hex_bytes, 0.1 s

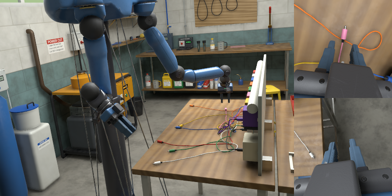R -110 429 1084, 64 73 -23, -33 0 -94, 28. L 473 601 1918, 6 96 27, 98 0 -22, 34. Base. Camera 681, -3 27 96, 100 10 0

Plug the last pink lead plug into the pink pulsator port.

800800800800800800B2780280486C800800800CDA800800800
